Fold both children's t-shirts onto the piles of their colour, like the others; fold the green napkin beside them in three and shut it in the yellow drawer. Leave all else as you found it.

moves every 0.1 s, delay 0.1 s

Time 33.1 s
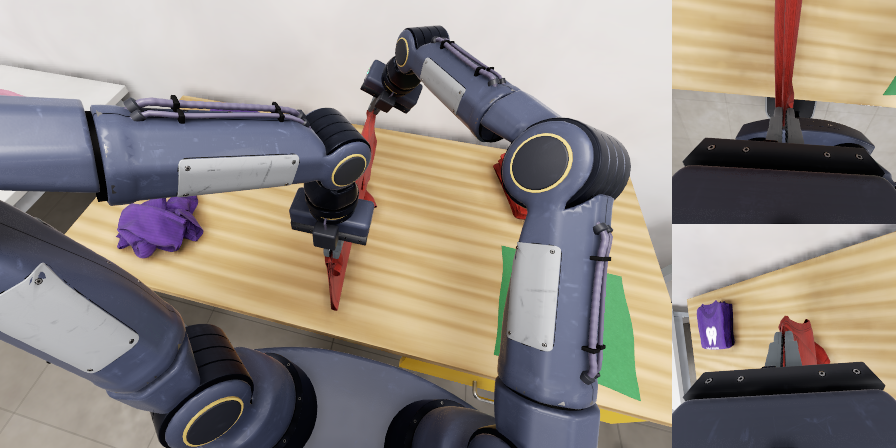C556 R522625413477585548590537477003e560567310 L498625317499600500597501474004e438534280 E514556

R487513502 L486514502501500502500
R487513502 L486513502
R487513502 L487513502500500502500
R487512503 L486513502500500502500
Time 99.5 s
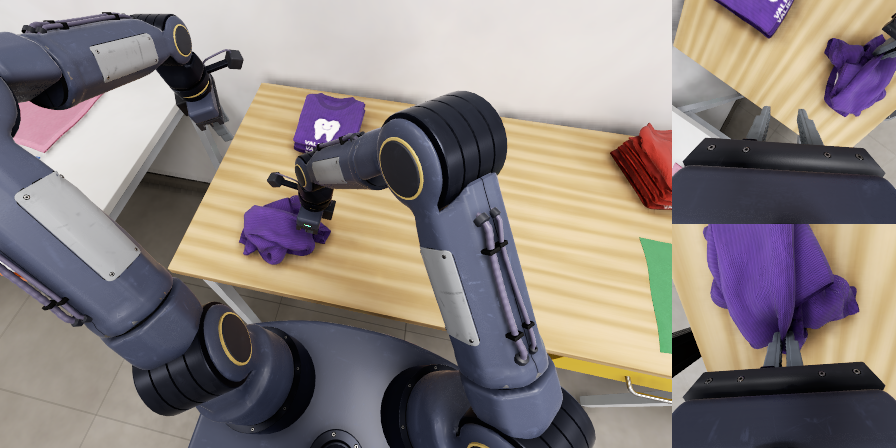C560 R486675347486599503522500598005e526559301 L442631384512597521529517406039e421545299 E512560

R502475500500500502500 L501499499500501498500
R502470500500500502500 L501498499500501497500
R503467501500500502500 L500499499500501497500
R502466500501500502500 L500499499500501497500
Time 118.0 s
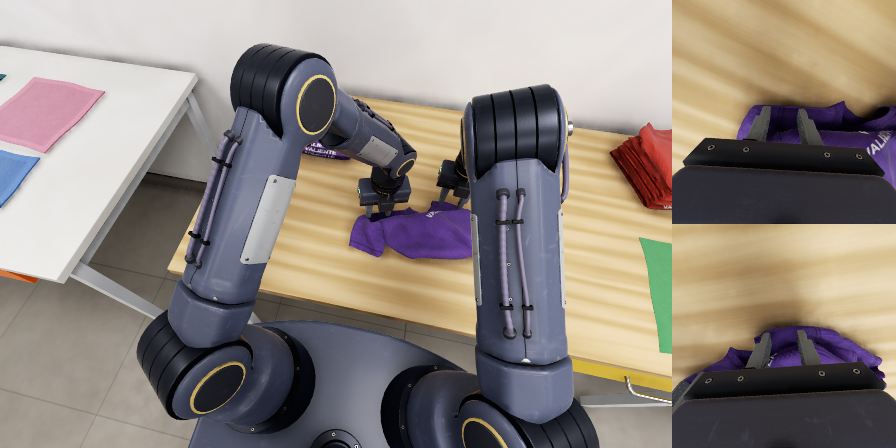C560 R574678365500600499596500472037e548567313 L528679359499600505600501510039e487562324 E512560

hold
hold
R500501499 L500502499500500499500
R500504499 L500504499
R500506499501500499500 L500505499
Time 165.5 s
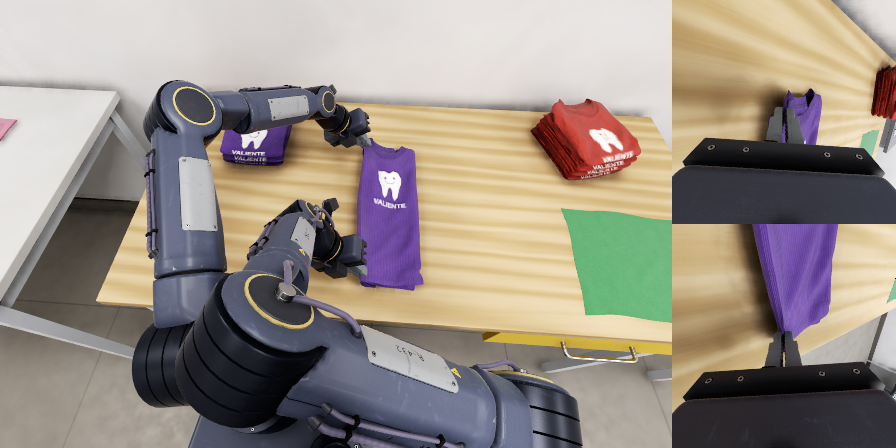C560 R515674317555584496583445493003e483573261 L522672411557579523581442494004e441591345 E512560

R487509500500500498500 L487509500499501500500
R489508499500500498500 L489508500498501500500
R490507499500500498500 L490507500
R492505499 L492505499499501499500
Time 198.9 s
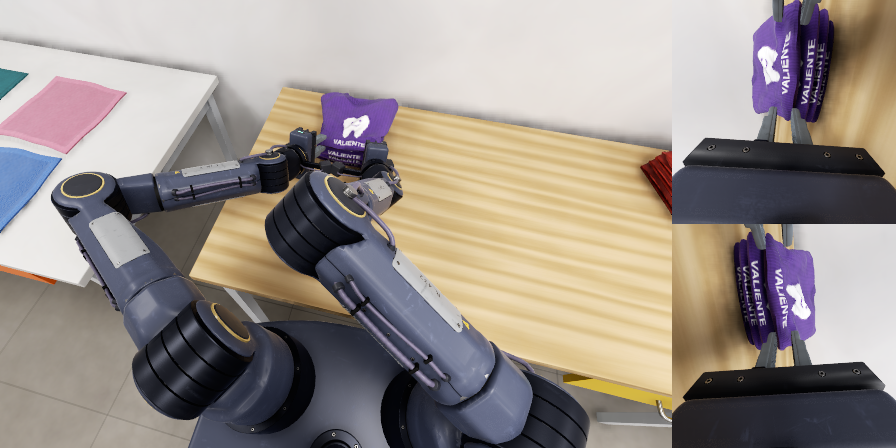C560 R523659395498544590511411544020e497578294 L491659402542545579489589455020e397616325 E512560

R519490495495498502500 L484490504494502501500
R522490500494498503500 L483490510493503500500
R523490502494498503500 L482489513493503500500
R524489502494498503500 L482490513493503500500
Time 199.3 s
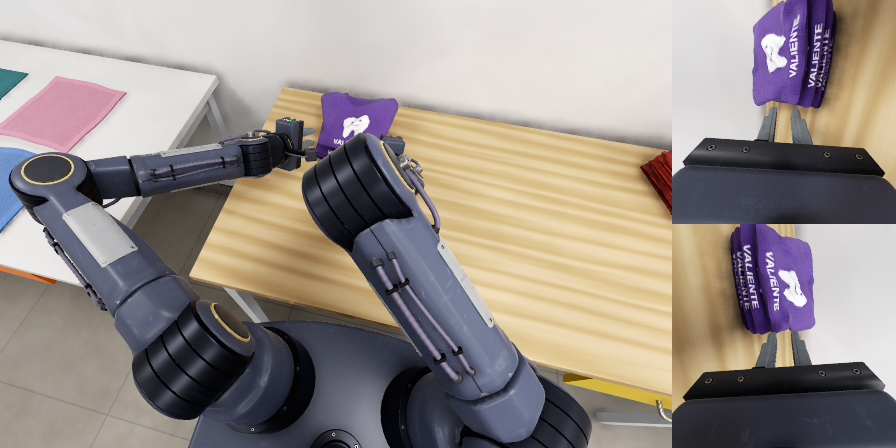C560 R531655394494551586513415551020e511566298 L484656406545552573487584447020e397598322 E512560

R524489503493498503500 L483491513493503500500
R522491504494498503500 L485492512493503500500
R518493506495498503500 L488493513494502500500
R513497509496499502500 L492493514
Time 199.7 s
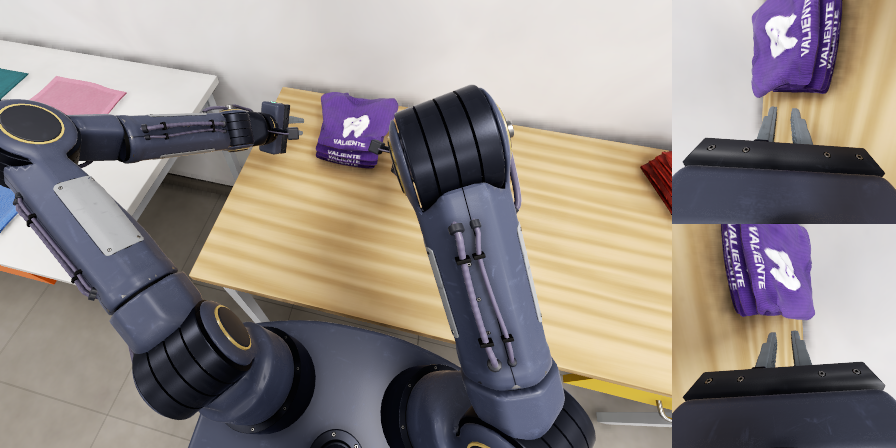C560 R540652397489558581515421559020e531557302 L477653412548559565485579440020e411572323 E512560

R510499512497499501500 L495495514497500500500
R509501516497499501500 L496500516496500501500
R511501521496499502500 L500500520496501501500
R511502522496499502500 L501504520495501501500
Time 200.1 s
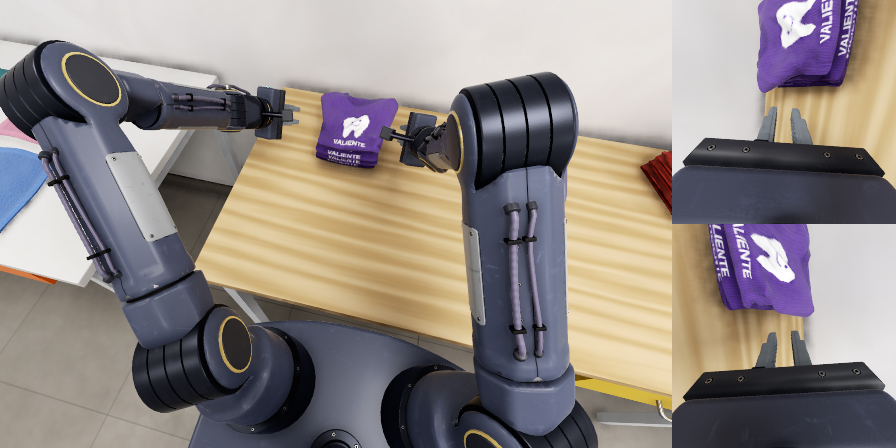C560 R544652404487562577516424564020e545557306 L476652420548562562484576437020e430563327 E512560

R510503522496499502500 L500504521496500501500
R509503520 L500503518496500501500
R509501518498500501500 L500503516497500501500
R507501518497500501500e566535508 L500502516497500501500
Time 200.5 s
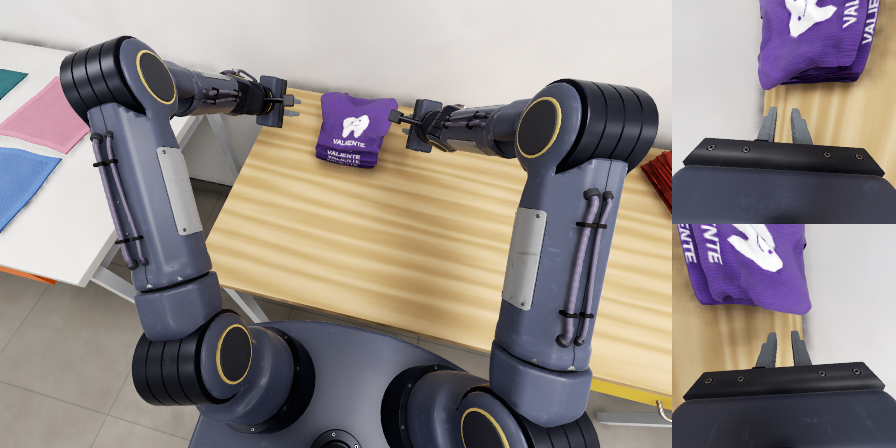C560 R549654414485566574517428568020e569564311 L476653429548566558483571432020e441566333 E512560

R511499522497500501500 L500502519497500501500
R509501521497499502500 L501502520496501500500
R508501519497499502500 L501502518497501500500
R505500515498499502500 L501501514498500500500
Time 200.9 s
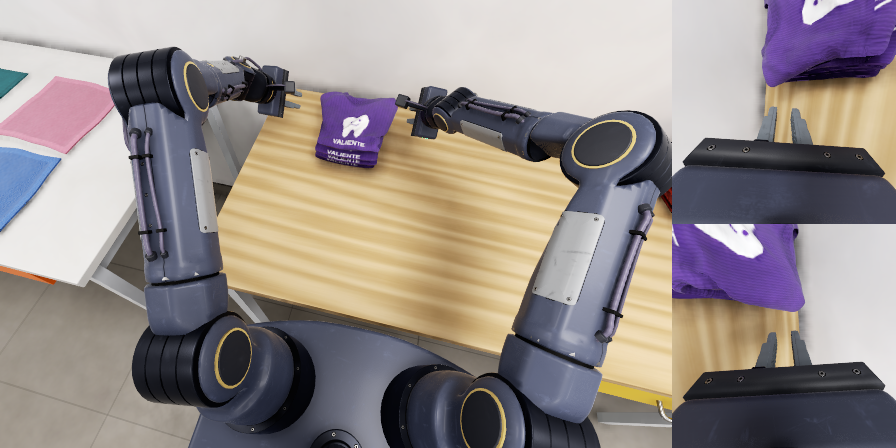C560 R553654422484569571518432571020e586580314 L476654437548569554482568429020e447572338 E512560

R503500510499499502500 L500500510498500501500
R502500506 L500500506
hold
R500499500500500500500
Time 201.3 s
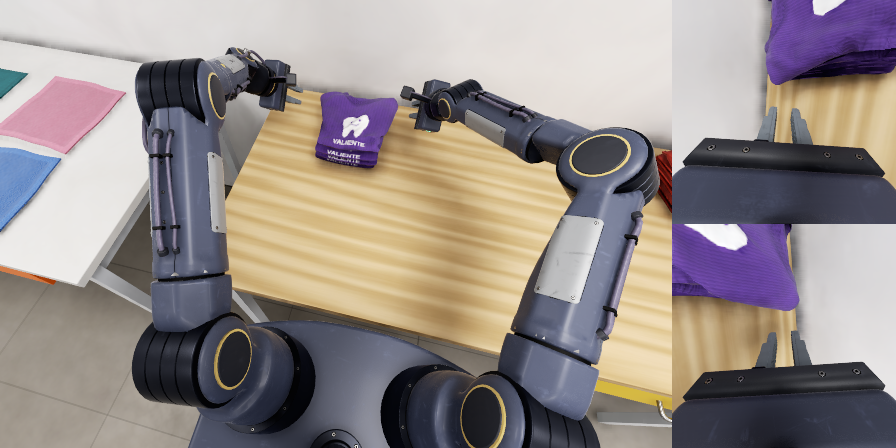C560 R554654426482570570519433572020e588585315 L476655440548571552481566427020e450576340 E512560

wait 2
L500499499
hold
L499499500
L499499500
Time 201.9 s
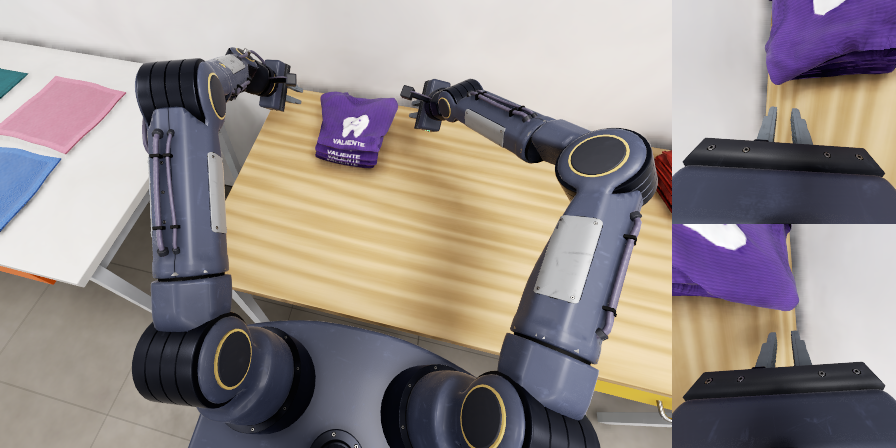C560 R554654426482570569519433572020e588586315 L476654440548571552481566428020e450576340 E512560

L499499500
R500499498
hold
R500499499500500500480 L500499499500500500480
R500502501 L502501501
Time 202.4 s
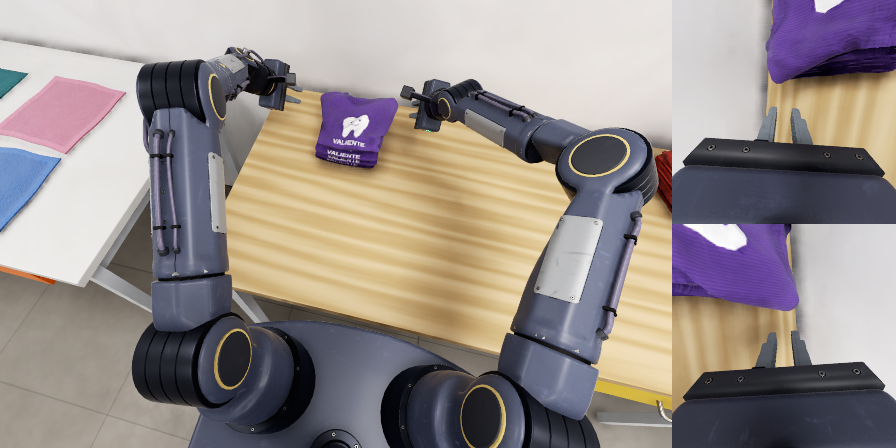C560 R554654426482570569519433572020e588585315 L476654441548571552481566428020e450576340 E512560

R500505504501500500500 L503504503501500499500
R500508509502500499500 L506507506
R499510512502500499500 L507509508502500499500
R499512513502500499500 L509510510
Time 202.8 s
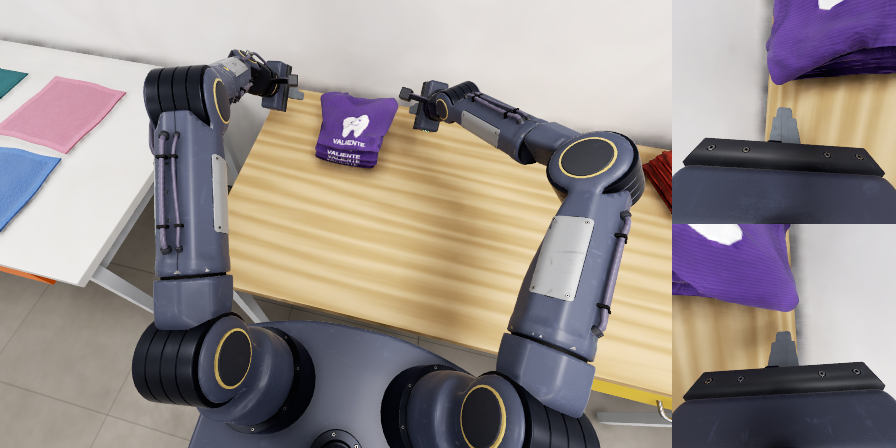C560 R554658430483569571518432571000e586590318 L478657443549569553482568429000e451580342 E512560

R500512513503500500500 L508511510502500500500
R499512513503500500500 L508510510502500500500
R500512513503500499500 L508510510502500499500
R499510512503500499500 L508509509
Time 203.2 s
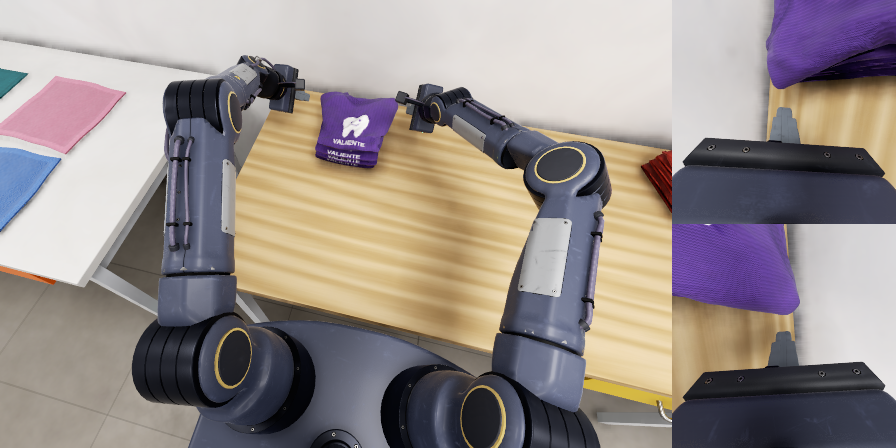C560 R553664436483566573517429568000e583599321 L481662448549568555482569430000e453588345 E512560

R499508510 L507508507502499499500
R499506507502500500500 L506506505
R500505504 L504504503
hold
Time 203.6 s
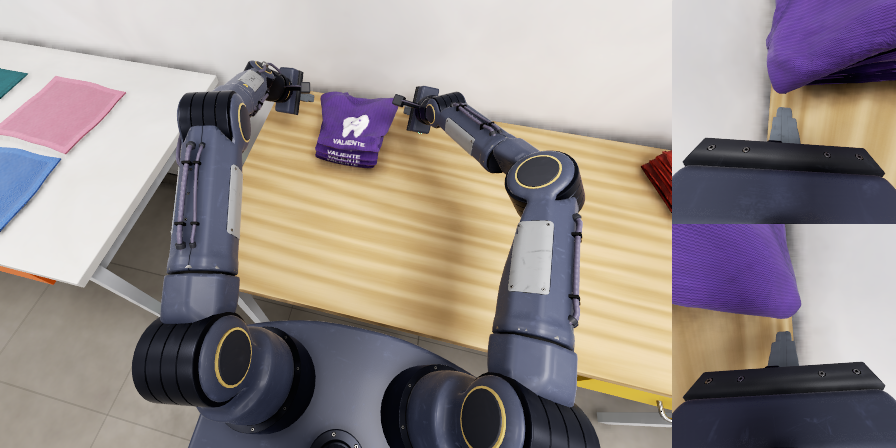C560 R553667440484564575517427567000e581605323 L484666451549566556483571431000e454593346 E512560

R500500499 L500499500
L500499499
hold
hold
hold
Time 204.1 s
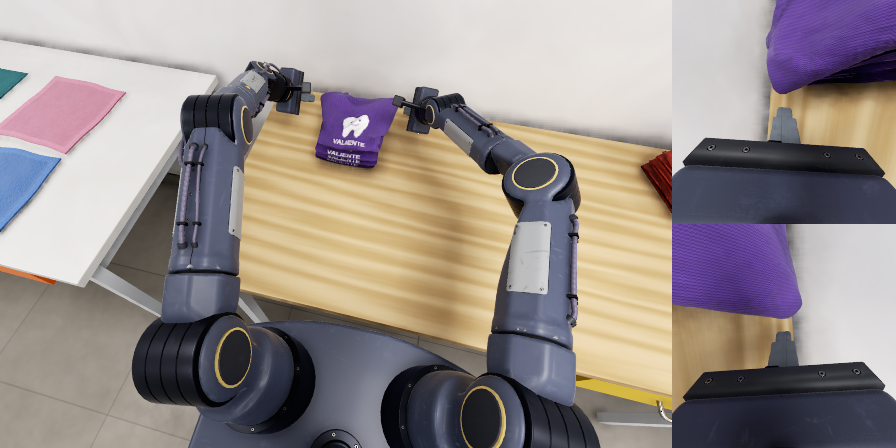C560 R553667440484564575517427566000e581605323 L484666451549566556483571431000e455594346 E512560

R500498498
L501498498
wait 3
R499498499 L501499498
R497498499 L503499497
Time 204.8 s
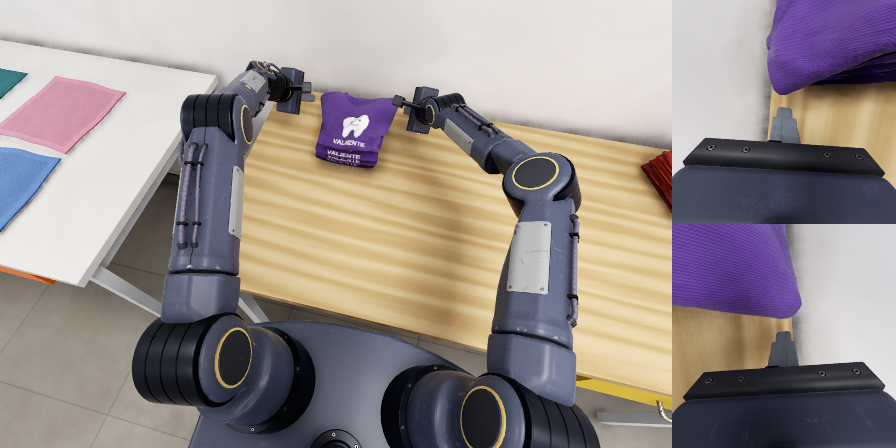C560 R553667440484564575517427566000e580605323 L484666451549566556483571431000e455594346 E512560

R494498499 L505499497
R494499499 L506499497
R495498500 L506498497
R495498500 L506498497
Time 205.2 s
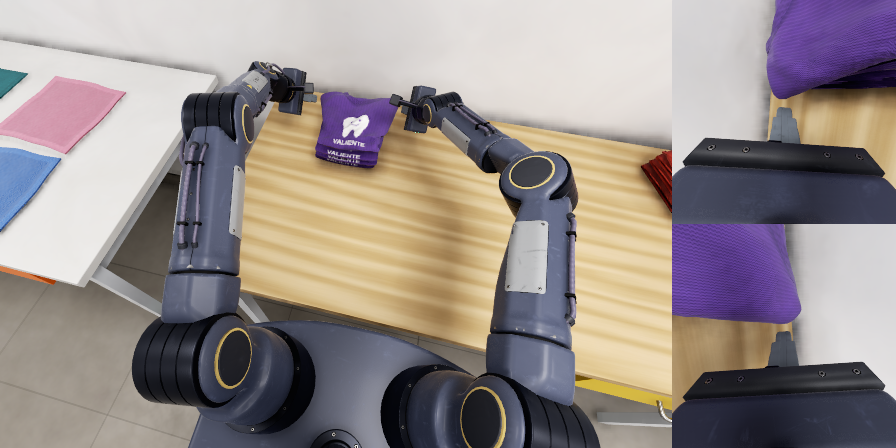C560 R551667440484564575517427566000e579605323 L486666451549566556483571431000e456593346 E512560

R494498500 L505498497
R494499499 L505499497
R495499499 L506499497
R495499500 L507498497
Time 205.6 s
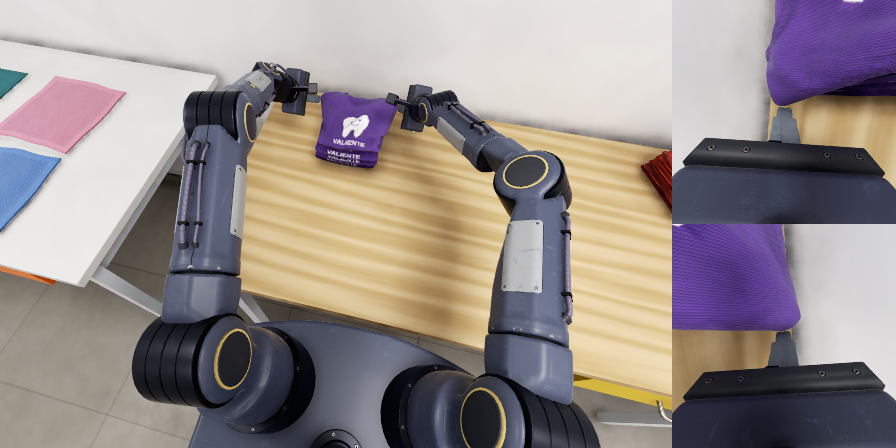C560 R549666441484564575517427566000e577605324 L488665450549566556483571431000e457592346 E512560

R494498500 L506498497500501500500
R494498499 L506498497
R495498499 L505499497
R494498500 L506498497
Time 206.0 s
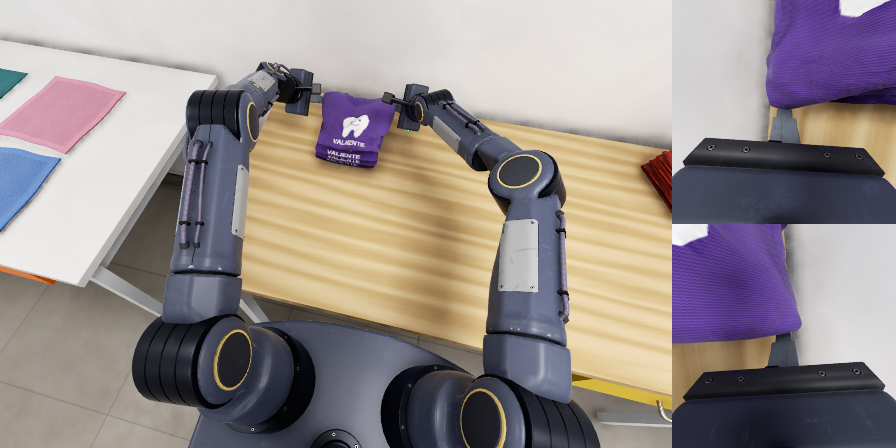C560 R547666441484564575517427566000e575605325 L491665449550566556483570431000e458591346 E512560

R494498500 L506499497
R495498500 L506499497
R496498500501500500500 L506499497
R494498499 L506498497
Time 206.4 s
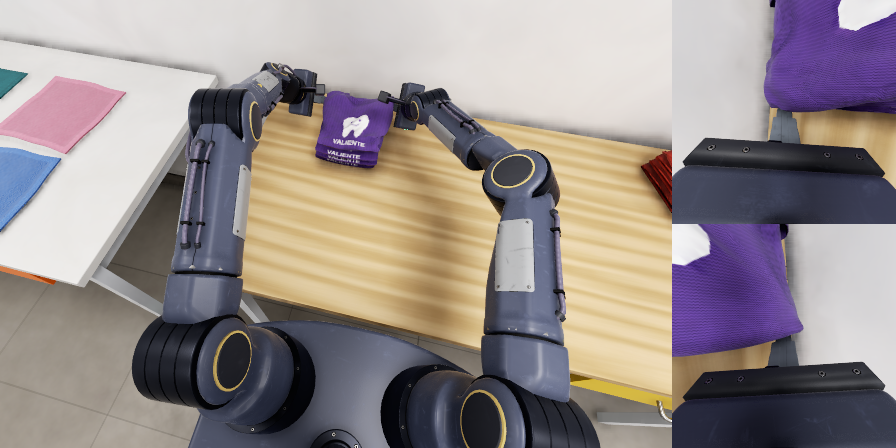C560 R544666442484564575517427566000e573606325 L493665449550566556483570431000e460591346 E512560

R494499499 L506498497
R494499499 L505498498
R494499500 L505499498
R494498500 L506499497
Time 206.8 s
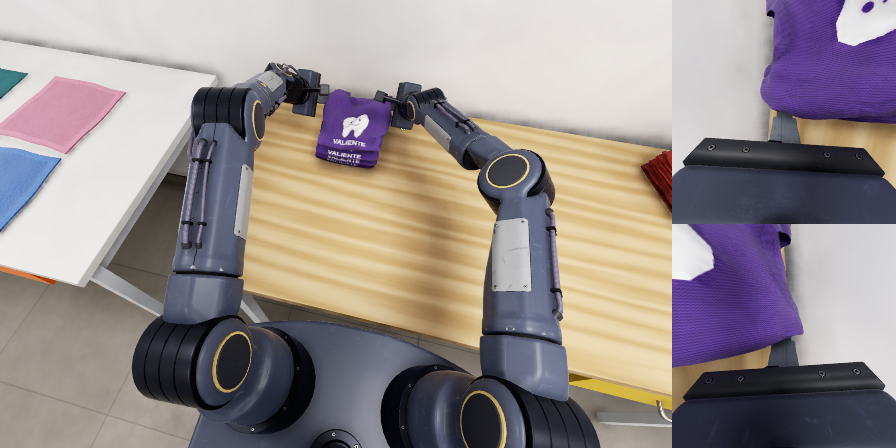C560 R542666443483564575517427566000e571606325 L496665448550566556483571431000e461590345 E512560

R494498499 L507499497
R494498499 L507498497
R494499500 L506499497e500502501
R495499500 L505499497
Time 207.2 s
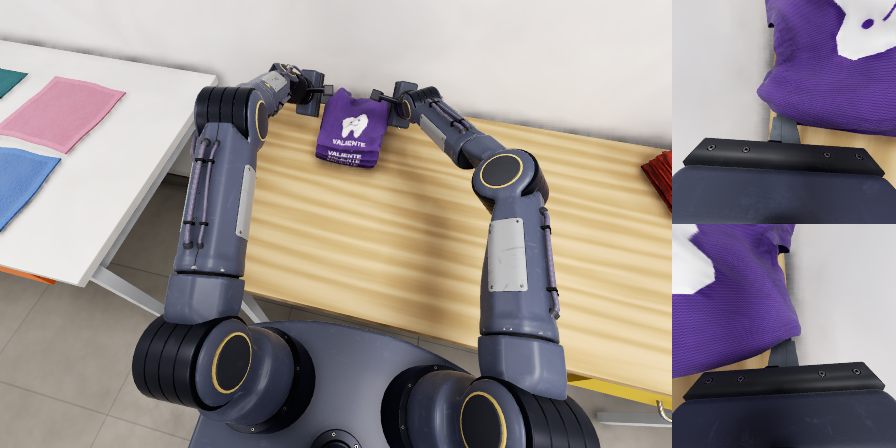C560 R539665443483564575517427566000e569606326 L498665448550566556483571431000e462589345 E512560

R496499499 L503499498501500501500
hold
L501498498500500500500
R500499498
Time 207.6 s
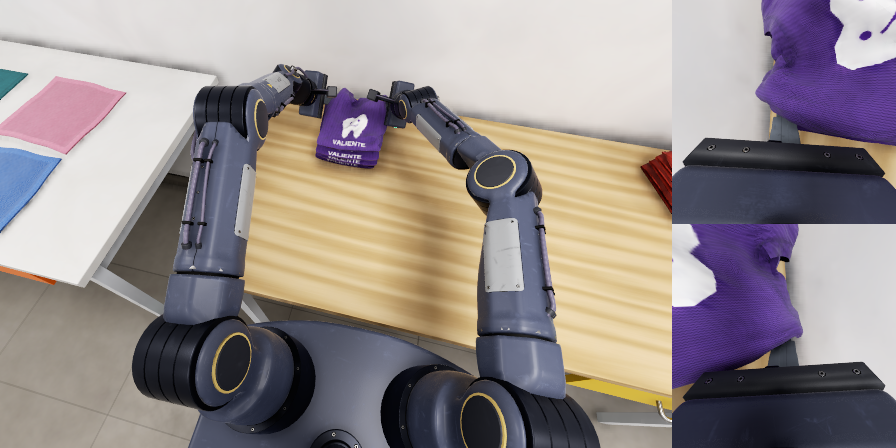C560 R538666444483564575517427566000e568607326 L500665447549566556482571432000e462589345 E512560

L500499499
hold
R501499498
R504498497 L496499499
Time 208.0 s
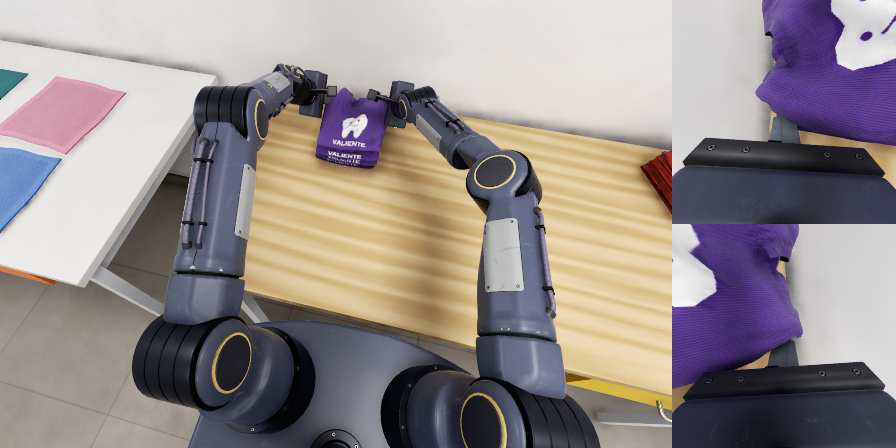C560 R538666444483564575517427566000e568607326 L500665447549567556483571431000e462589345 E512560

R508498495 L492498499
R512497492500500499500 L486496500
R515496490 L483496500
R517496490 L481496500
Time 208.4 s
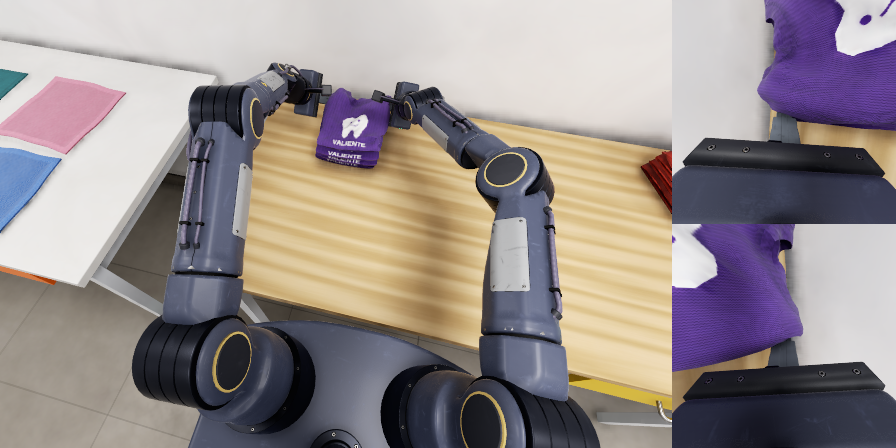C560 R543665441484564575516427566000e573603325 L494664448550567556483571431000e459589345 E512560

R518497491 L481496500
R517497491e518498494 L481496500
R516497490 L481496501
R515496491 L483497500
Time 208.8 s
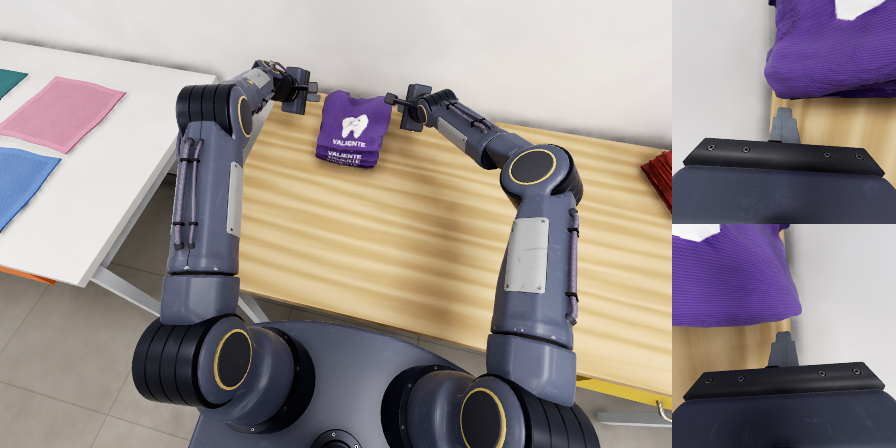C560 R550664438484564575516427566000e580600322 L486663449550566556483571431000e455589345 E512560

R513497492 L485497500
R510498493 L489498500
R507498495 L493498500
R503498497 L497498499
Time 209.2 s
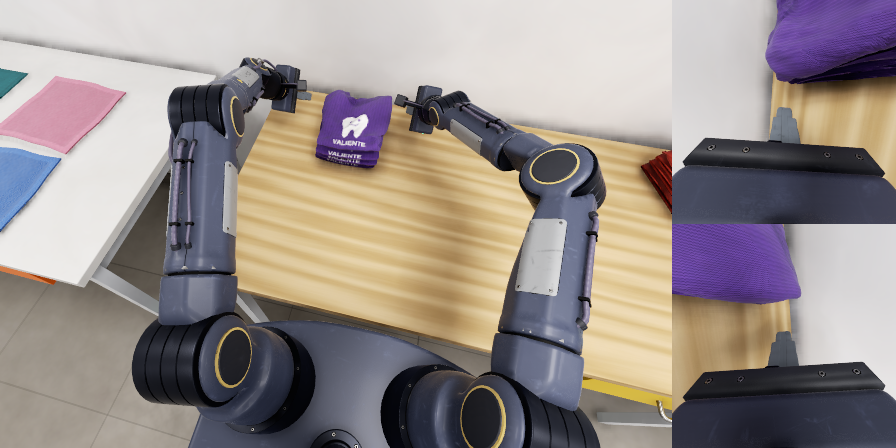C560 R554663436484564575516427566000e584598321 L481662449550566556482571431000e452589345 E512560

hold
hold
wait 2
R501497495500500500540 L498496496500500500540
R501493491499500501540 L496493493500500500540
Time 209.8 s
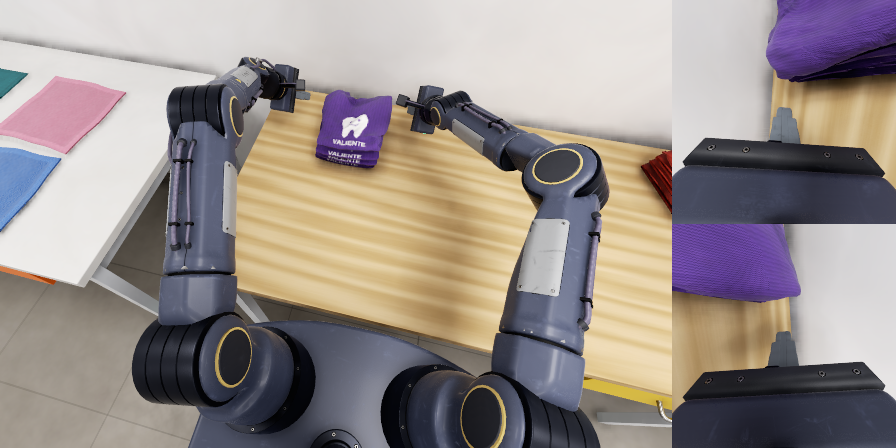C560 R555663435484564575516427566000e585597320 L481662449550567556482571431000e452588345 E512560

R501489487498499501540 L494489490499500500540
R501486484498499501540 L494488489498500500540
R501485483498499502540 L493486488498501500540
R501485483498500502540 L492486487499501499540
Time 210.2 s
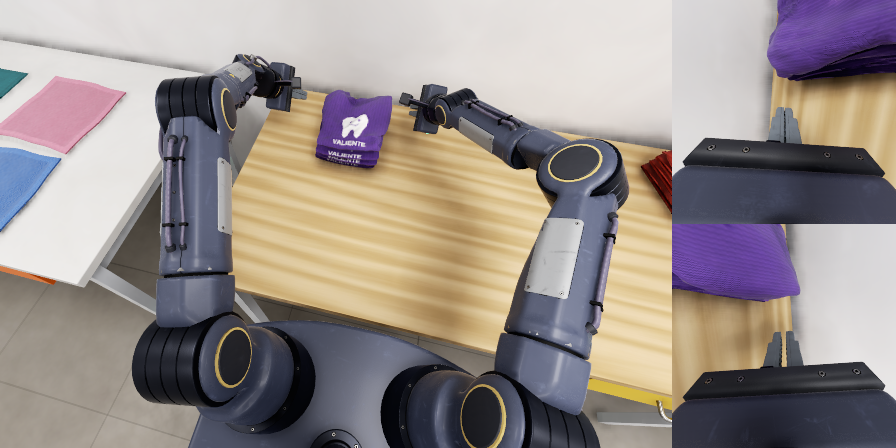C560 R555658430482566573517429568021e589590317 L478658446550567555483569430015e450582342 E512560

R501486483498500501538 L492486487499501499540
R501485483498499501500 L492487488498501500530
R501487484497499502500 L493488489
R501489486 L494489490499500500500
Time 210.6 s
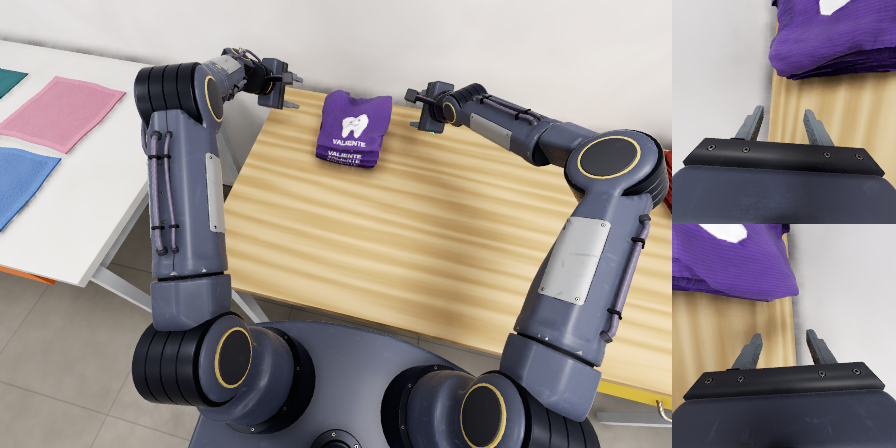C560 R556653424480568571518431570066e592583312 L475653441551568552482568429066e448576340 E512560

R500491489 L496490492499500499500
R501494493499499500500 L497494494
R501497496
hold
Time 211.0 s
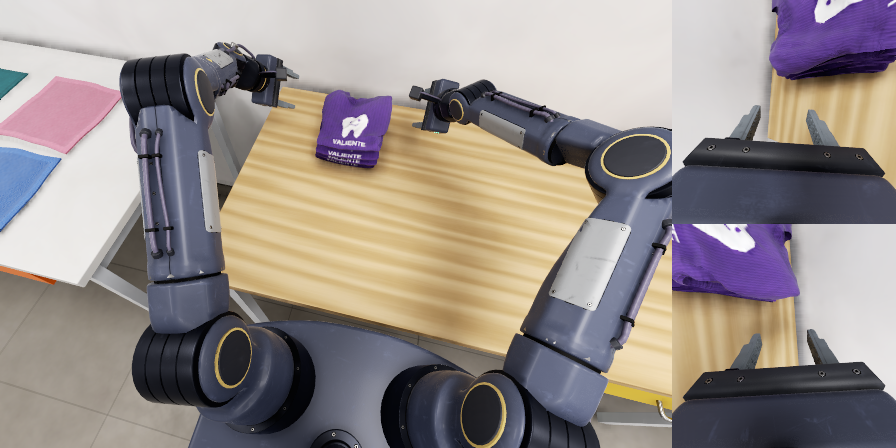C560 R556650420479569569518433572066e594581310 L473649438551569552482567428066e447573338 E512560

hold
hold
R501496492497501500474 L502495493498499502473
R502493484494502499500 L503491486495498504500e509486493
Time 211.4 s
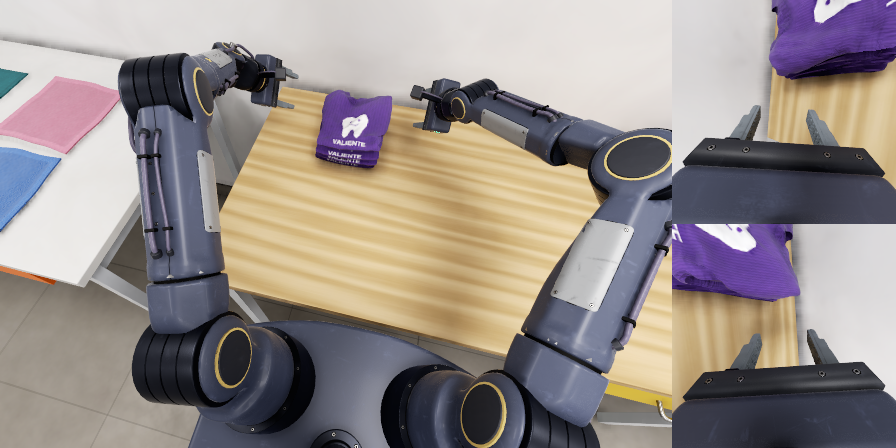C560 R556649418480571567518435574066e594580310 L474649437550571550482565426066e448572337 E512560

R503488475491503498500 L505485478492498506500
R504487469488504498500 L506483473490497508500
R508488466486504498500 L507483471489496509500
R512491466486504498500 L508487471489496509500
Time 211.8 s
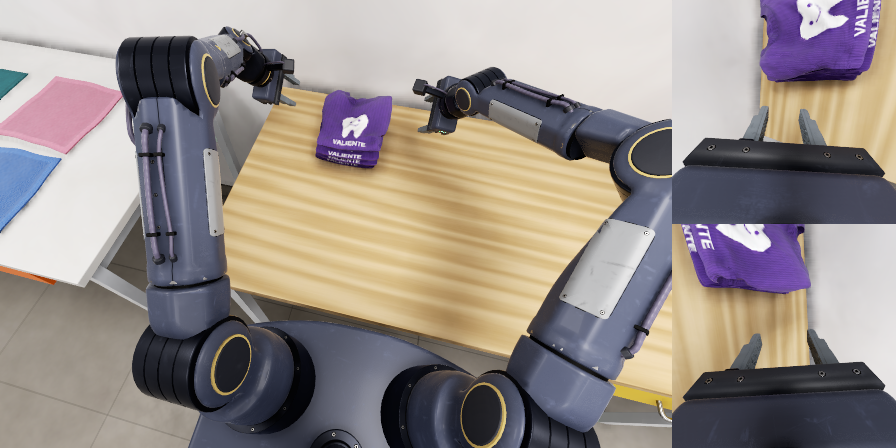C560 R559644406485582555521448583062e594571305 L476642426539582542479552417039e456562331 E512560

R517495468486502498500 L509494471488497509500
R521499470486501498500 L510500471488498508500e531494492
R525501470486500498500 L510504471488498507500e534498493
R525502470486500499500 L510504471488499507500e533501494
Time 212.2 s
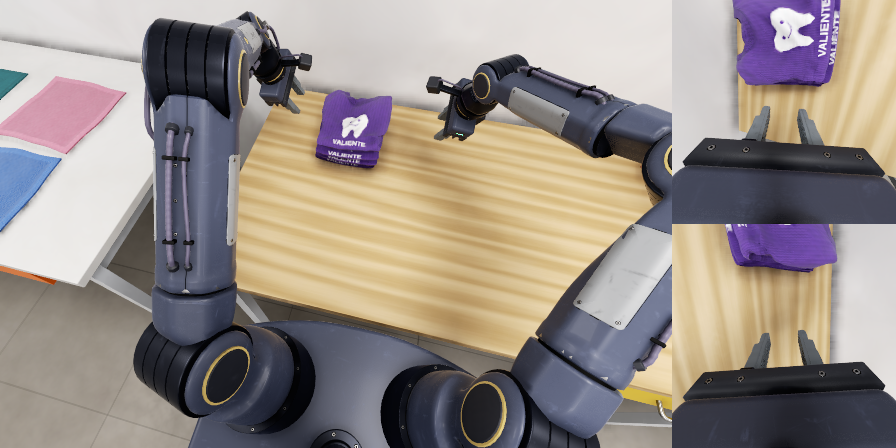C560 R567644395488591540521463590040e597567300 L479642416529591530477537410039e468557326 E512560

R525502470486500499500 L510503471488499507500e532502495
R526501471486501499500 L510504471488498508500e531504495
R525501471486501498500 L510504471488498508500e527505495
R525502471486500498500 L509504471488498507500e526507495
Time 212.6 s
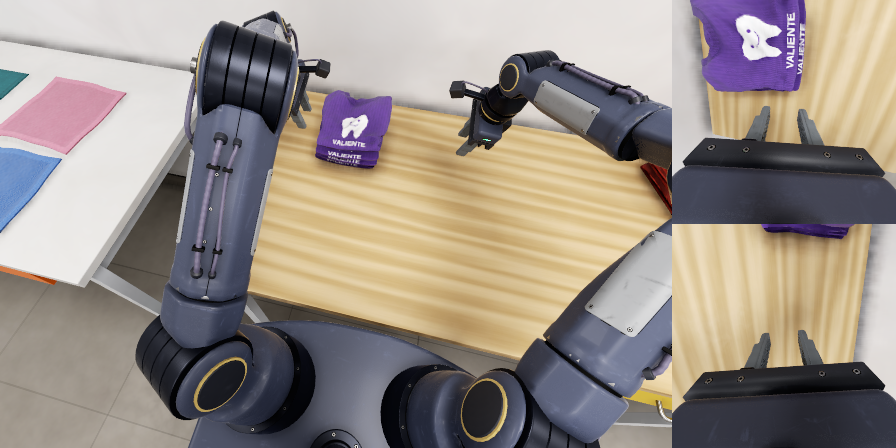C560 R579645381490598518521484596040e601567296 L484644402516598512477515404039e480557323 E512560

R522501473487500499500 L508502474489498506500e525508496
R519501476489500499500 L508502477490499505500
R515500482492500499500 L506502482492499504500
R510499488494500499500 L503501488495499503500
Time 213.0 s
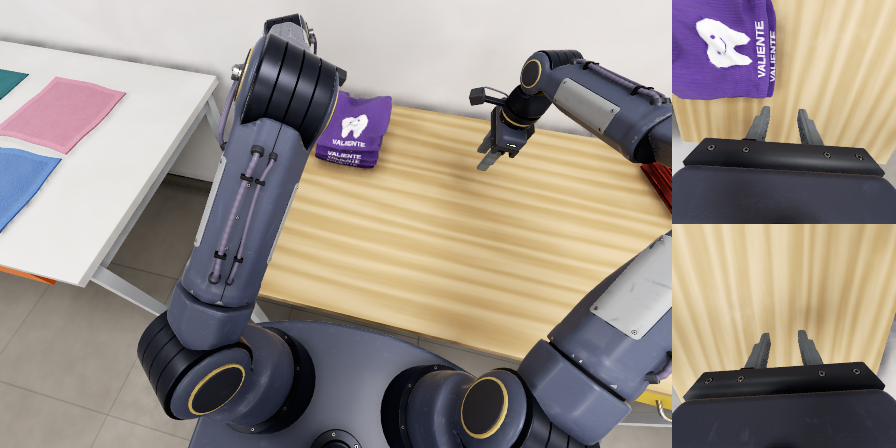C560 R586646373491599505521497598040e603567295 L487645394510600500478502402039e488559321 E512560

R505499493 L501500493
hold
hold
hold
hold
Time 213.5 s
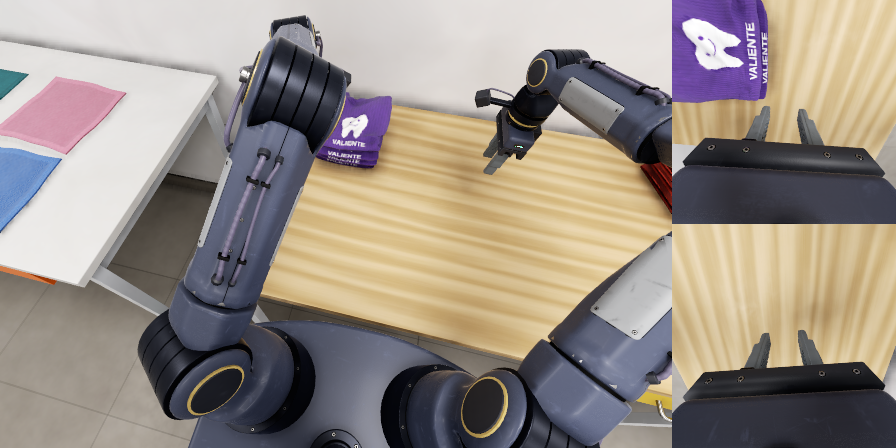C560 R587646371492600502521500598040e603567295 L487646393508600498479500402039e489560320 E512560

hold
R499500500 L499500500
hold
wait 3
B499497500
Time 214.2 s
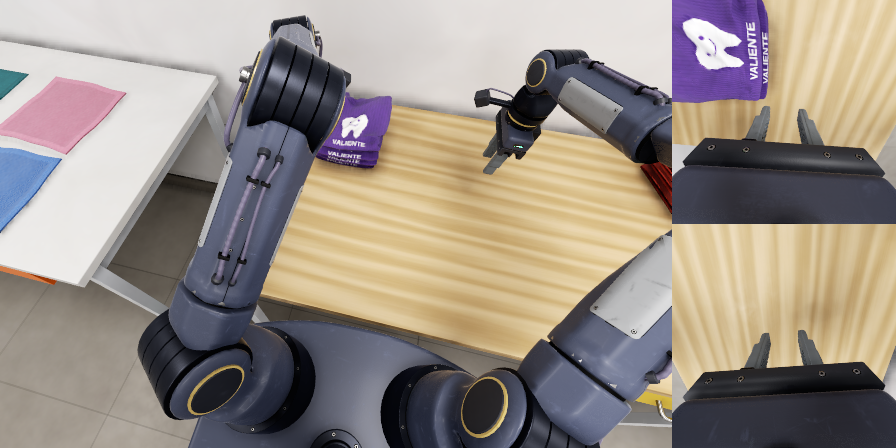C560 R587646371492600502521500598040e603567295 L487646393508600498479500402039e489560321 E512560

B497493500
B495487500
B493482500
B491477499
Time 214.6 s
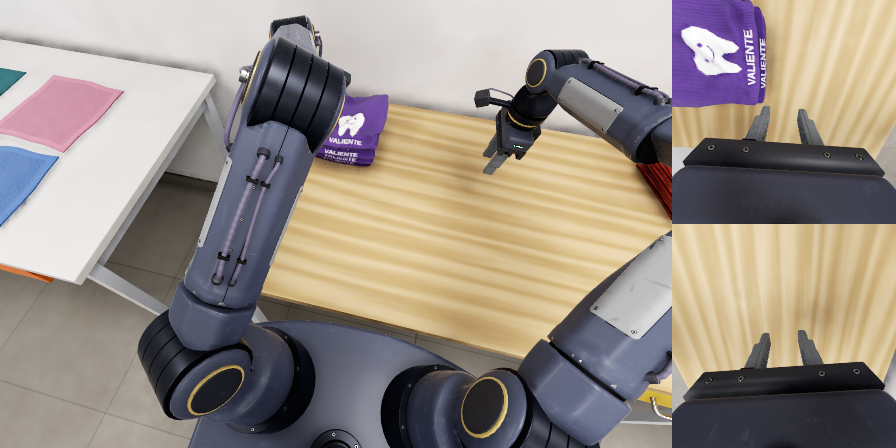C560 R587646371492600502521500598040e603567295 L487646393509600498479500402039e490560320 E512560

B489472499
B487467499
B486462500
B484458499
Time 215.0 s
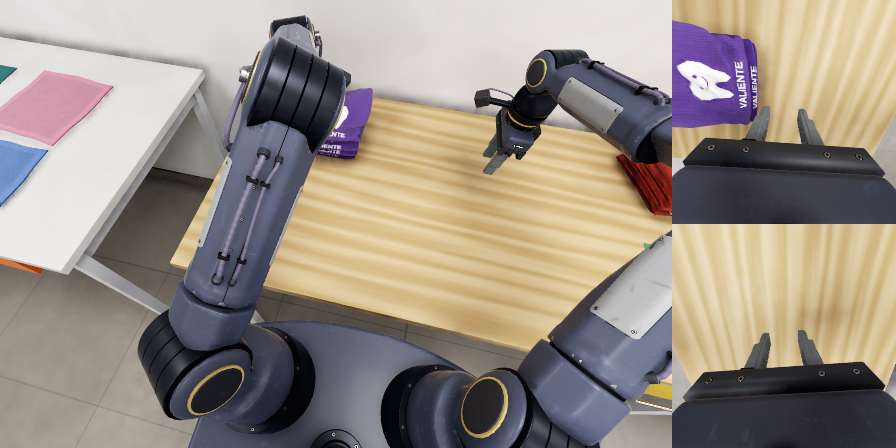C560 R587646371492600502521500598040e603567295 L487646393509600498479500402039e490560321 E512560

B482454499
B480450499
B479446499
B478443498
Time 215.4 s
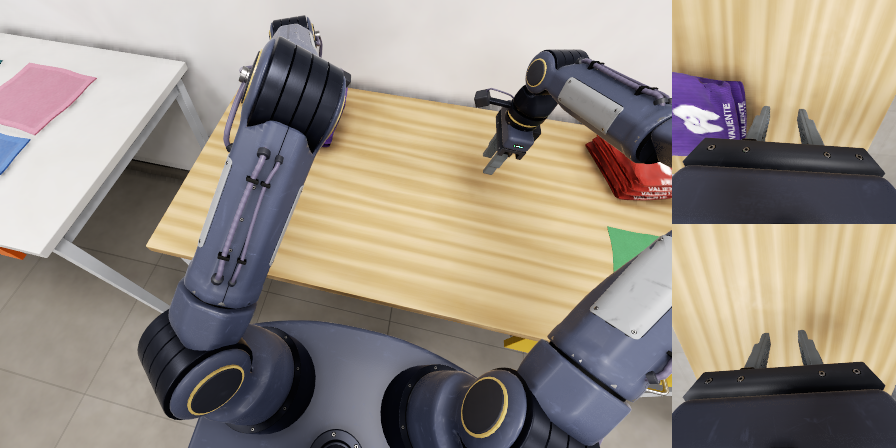C560 R587646371492600502521500598040e603567295 L487646393509600498479500402039e490560321 E512560

B477440498
B476437499
B474434499
B473433498
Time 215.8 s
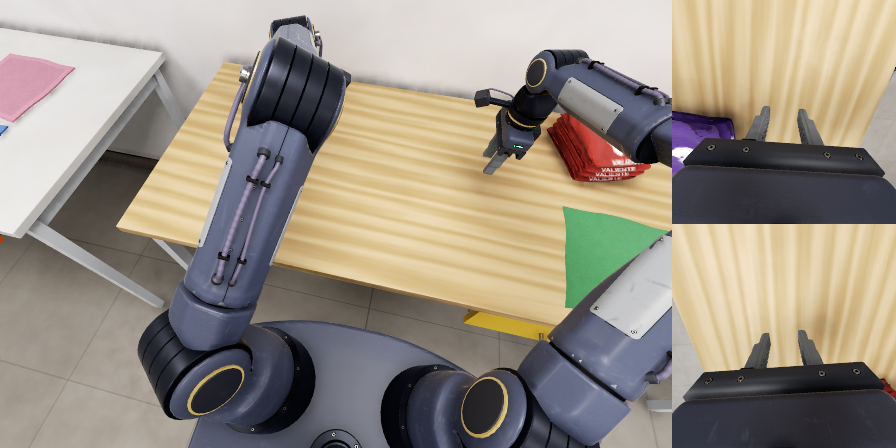C560 R587646371492600502521500598040e603567295 L487646393509600498479500402039e490560320 E512560

B473432498
B473429499
B474430499
B472428498
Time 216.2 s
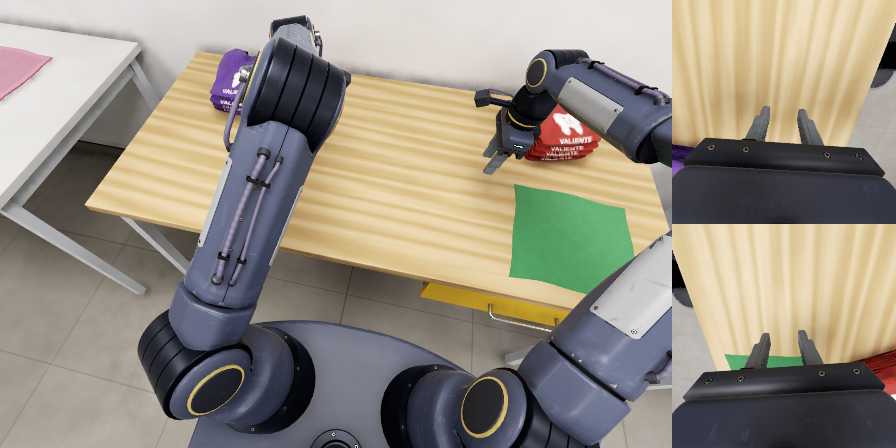C560 R587646371492600502521500598040e603567295 L487646393509600498479500402039e490560320 E512560

B473430498
B473430498
B473432499
B473431499
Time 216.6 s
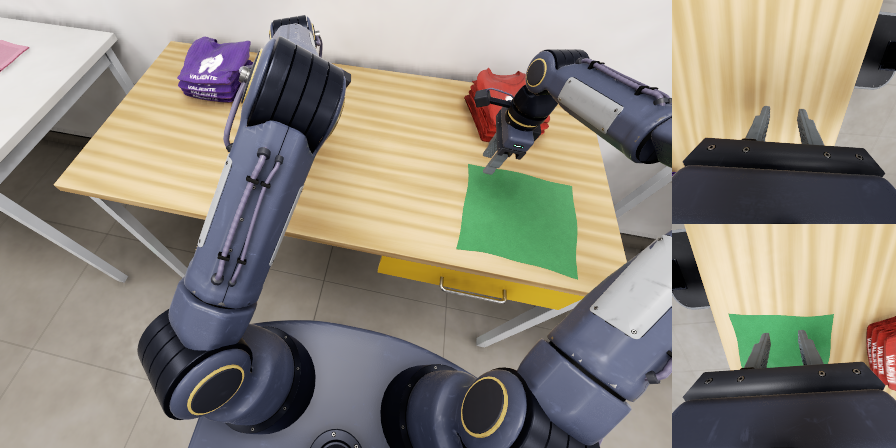C560 R587646371492600502521500598040e603568294 L487646393509600498479500402039e490560320 E512560

B475434498
B475436498
B476440499
B477441499
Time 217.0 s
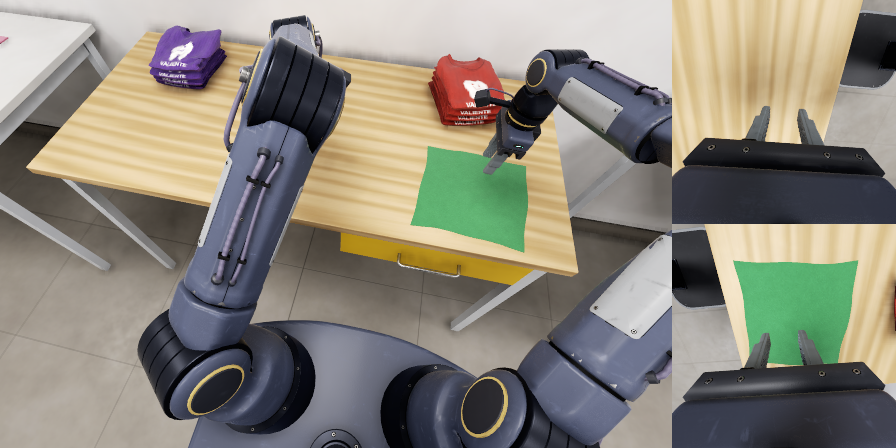C560 R587646372492600502521500598040e600568297 L487646393508600498479500402039e487560323 E512560

B479444499
B480449499
B481453499
B483456499
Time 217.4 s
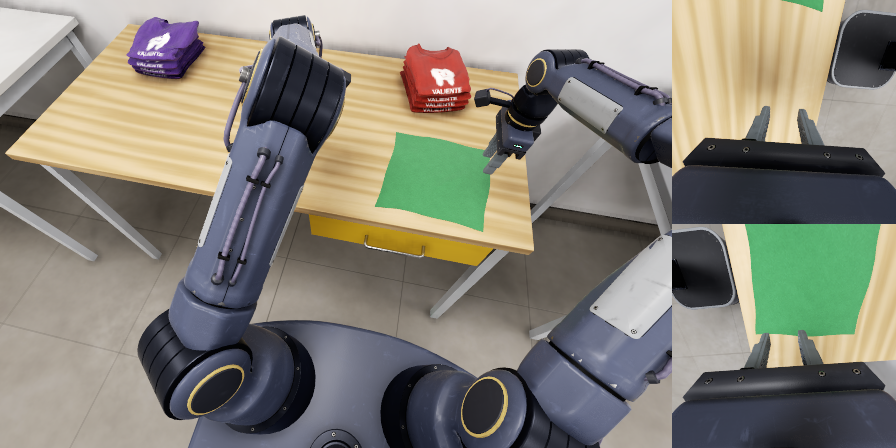C560 R587646372492600502521500598040e603568295 L487646393508600498479500402039e489560321 E512560

B485461499
B487465499
B488470499
B490475499
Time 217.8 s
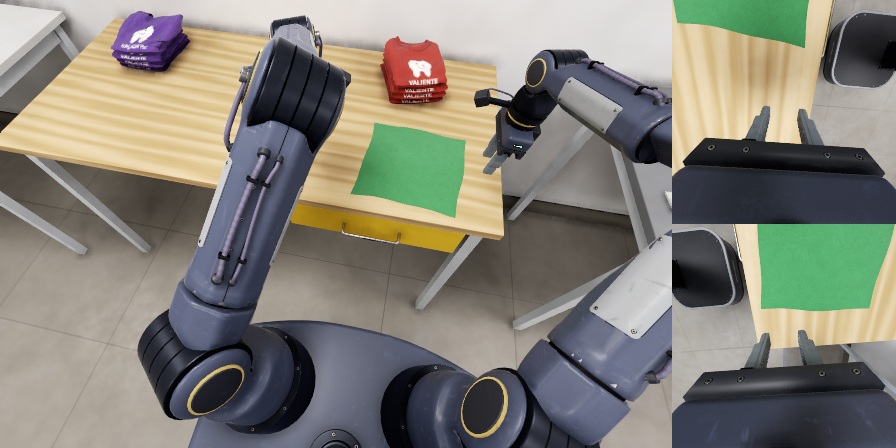C560 R587646372491600502521500598040e603568295 L487646393508600498479500402039e489560321 E512560

B492480499
B494484500
B496490500
hold
